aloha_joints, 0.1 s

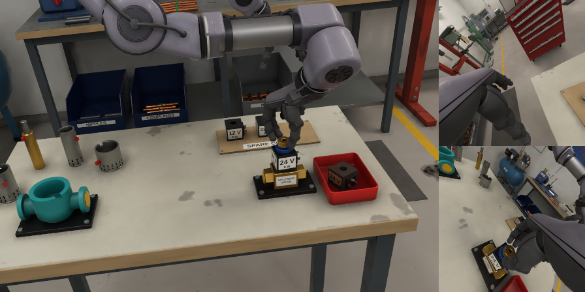R joints 28 17 58 49 -104 -114, 467 -340 122, 0 0 -100, -32 95 0, 29, tips 15 24 124, 22 69 125, 5 69 125, -11 40 66, -27 37 60. L joints 29 -15 55 159 49 -168, 623 2 134, 0 0 -100, -100 0 0, 96, tips 15 12 123, 26 -105 124, 5 -106 125, -16 -106 122, -40 -102 103. Torso joints 696. Camera 156 -1024 589, 21 82 -54, 95 -30 -8
[0.509, -0.269, 0.957, 2.782, 0.847, -2.935, 1.00, 0.015, 0.012, 0.123, 0.026, -0.105, 0.124, 0.005, -0.106, 0.125, -0.016, -0.106, 0.122, -0.040, -0.102, 0.103, 0.491, 0.304, 1.020, 0.847, -1.818, -1.990, 0.31, 0.015, 0.024, 0.124, 0.022, 0.069, 0.125, 0.005, 0.069, 0.125, -0.011, 0.040, 0.066, -0.027, 0.037, 0.060, 0.696]

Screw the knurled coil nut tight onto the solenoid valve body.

[0.508, -0.269, 0.958, 2.783, 0.847, -2.935, 1.00, 0.015, 0.012, 0.123, 0.026, -0.105, 0.124, 0.005, -0.106, 0.125, -0.016, -0.106, 0.122, -0.040, -0.102, 0.103, 0.488, 0.307, 1.023, 0.853, -1.815, -1.982, 0.23, 0.016, 0.027, 0.124, 0.022, 0.068, 0.125, 0.005, 0.068, 0.125, -0.012, 0.040, 0.065, -0.027, 0.037, 0.060, 0.696]
